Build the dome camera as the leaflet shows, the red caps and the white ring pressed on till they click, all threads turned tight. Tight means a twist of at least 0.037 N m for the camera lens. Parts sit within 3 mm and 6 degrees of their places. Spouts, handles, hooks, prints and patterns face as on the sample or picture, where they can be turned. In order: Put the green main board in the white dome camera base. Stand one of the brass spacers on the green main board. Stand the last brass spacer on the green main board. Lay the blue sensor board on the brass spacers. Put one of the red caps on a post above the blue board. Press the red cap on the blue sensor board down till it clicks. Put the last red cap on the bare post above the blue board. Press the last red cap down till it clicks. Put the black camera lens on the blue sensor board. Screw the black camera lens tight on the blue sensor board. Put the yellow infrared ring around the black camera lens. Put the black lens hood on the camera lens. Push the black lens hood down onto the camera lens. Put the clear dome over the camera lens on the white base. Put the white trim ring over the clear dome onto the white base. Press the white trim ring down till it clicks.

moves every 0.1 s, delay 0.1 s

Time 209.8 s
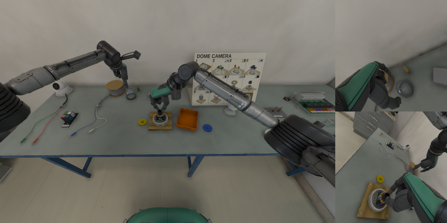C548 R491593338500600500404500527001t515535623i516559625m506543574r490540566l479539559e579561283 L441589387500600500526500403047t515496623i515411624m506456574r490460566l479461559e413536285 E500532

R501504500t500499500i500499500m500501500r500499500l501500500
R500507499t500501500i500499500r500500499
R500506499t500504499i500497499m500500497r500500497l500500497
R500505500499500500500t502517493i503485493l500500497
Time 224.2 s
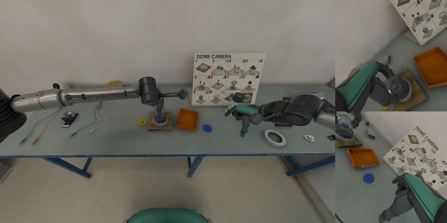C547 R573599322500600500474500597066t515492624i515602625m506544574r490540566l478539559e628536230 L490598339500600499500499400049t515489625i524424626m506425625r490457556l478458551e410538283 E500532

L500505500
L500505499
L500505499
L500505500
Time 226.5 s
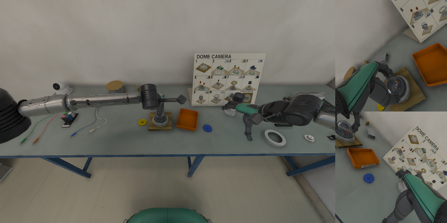C547 R573599322500600500474499597096t515464606i521630607m504630608r487630605l469623586e628536230 L490603339500600499500499400050t515489625i524424626m506425625r490457556l478458551e411541283 E500532

R511499485t500512509i500487510m500489509r500488509l502490510 L500499499t500501500i500499500m500499500
R520499477t500511508i500488509m500488509r500489509l501490508 Lt500501500i500498500
R529499474t500508505i500488508m500488508r500488508l500490508e499461469 L500498500t500501500i500498500m500498500
R537498478499501500500i500488507m500489507r500489507l500490507 L500491500t500502500i500497500m500497500e500493501
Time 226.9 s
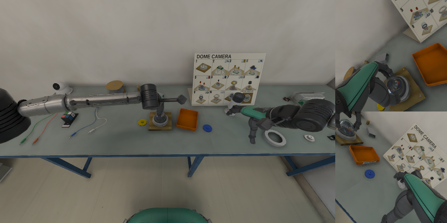C547 R579599314500600501474499597096t515476616i521616618m504618618r487617616l472611598e628523220 L490603338500600499500499400053t515491624i524423626m506424625r490457556l478458551e411541283 E500532

R543498484t500504502i500488506m500488506r500487505l500495503 L500484500t500505500i500493500m500493500r500501501l500501501e499489501
R547499492t500504502i500495503m500490503r500494502l501496502 L500478500t500506500i500490500m500489500r500501502l500501504
R548499499t500507504i500497502m500496502r500496501 L499476500t500503500r500502506l500501503
R548501504t500508504i500498501m500497500r500498500l500500501 L496474502t500499500m500495500r500501504l501501505
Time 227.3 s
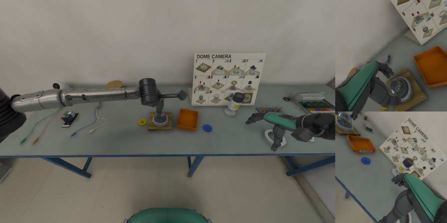C547 R598598309500600500475500597096t515482620i521605624m504604625r487605622l472603603e626513212 L490596339500600500500500400066t515496625i524414626m506415626r490458557l478459553e410536283 E500532

R547503507t500506503i500497501l500501500 L489476506r500501507l501501504
R543507509t500508502i500495502m500495500l500499501 L477482515r500501505l501501504
R536510509t500500501i500499500m500499500 L464491522e481494488
R525511508500500499500t500505502i500499500 L458498526e480496487
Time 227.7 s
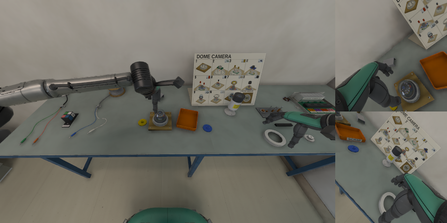C547 R617601312499600500475500597095t515491624i521601626m504601625r487602622l472602603e627518214 L483587343500600499500499400067t515495625i524412626m506412625r490460565l479461558e404533280 E500532

R515510506t500501500i500502499m500502500 L457502526r500500501l500500501e482500487
R506506503 L457505526e484502488
Rt500499500 L457504526
R500500499t500499500 L457505525
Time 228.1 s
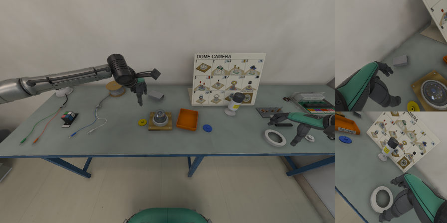C547 R623604314500600500475500597092t515493624i521597627m504602625r487602622l472601604e628520216 L464588354500600499500499400067t515494625i524412626m506412625r490460566l479461559e397533275 E500532

L458504525
L460505524
L464505522501500501500
L472503516
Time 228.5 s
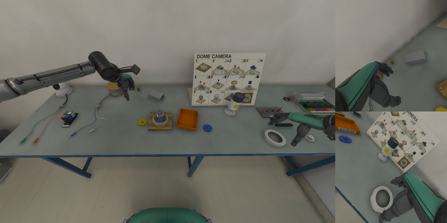C547 R623604314500600500475500597093t515492624i521597627m504602625r487602622l472601604e628520215 L447591365500600499500499400067t515494625i524412626m506412625r490460566l479461560e395535273 E500532

L482501510e499498499
L492500505
hold
L500500500
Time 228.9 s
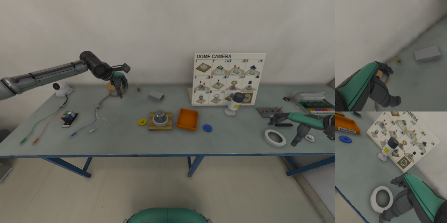C547 R623604314500600500475500597093t515492624i521597627m504602625r487602622l472601604e628520216 L440591369500600500499500400067t515494625i524412626m506412625r490460566l479461560e395535272 E500532

hold
R499501500
R497506499
R496513497
R497517498
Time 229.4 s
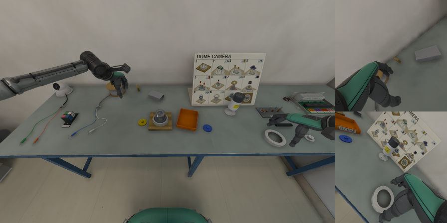C547 R622607314500600500475500597093t515492624i521597627m504602625r487602622l472601604e628521216 L440591369500600500499500400067t515494625i524412626m506412625r490460566l479461560e395535272 E500532

R499517500
R500515500
R500511499
R500506499
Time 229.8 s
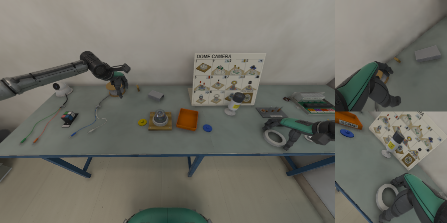C547 R622613313500600500475500597093t515492624i521597627m504602625r487602622l472601604e628523218 L440591369500600500500500400067t515494625i524412626m506412625r490460566l479461560e395535272 E500532

hold
Ri501505498
Ri501506498
R500500500i501507498
hold
Ri500504498
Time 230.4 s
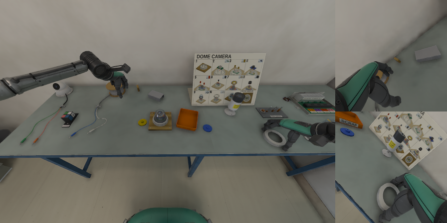C547 R622614313500600500475500597095t515492624i521601626m504602625r487602622l472601604e628524218 L440591369500600500500500400067t515494625i524412626m506412625r490460566l479461560e395535272 E500532

Ri500501500
Ri500499500
hold
Rt500504500m500497500r500497500l500498501
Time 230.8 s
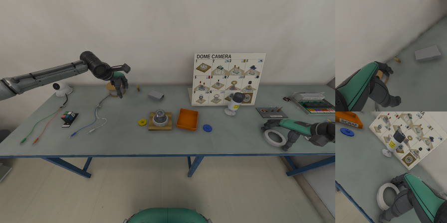C547 R622614313500600500475500597095t515492624i521602625m504602625r487602622l472601604e628524218 L440591369500600500499500400067t515494625i524412626m506412625r490460566l479461560e395535272 E500532

R500500500500499500500t500506500i500495500m500495500r500495500l500497502
Rr500495500
R501501500t500505500i500495500m500495500r500495500l500497501
Rt500506500i500496500m500495500r500495500l500495502
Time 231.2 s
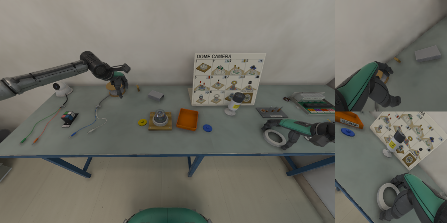C547 R622614314500600500474500597085t515498624i521597626m504598625r487598622l472598606e628524218 L440591369500600500499500400067t515494625i524412626m506412625r490460566l479461560e395535272 E500532

R500500500t500506500i500495500m500494500r500495500l500495502
Rt500506500m500494500r500495500l500494502
Rt500501500i500501500m500494500r500495500l500495501
Rt500505500i500499500m500499500l499501500
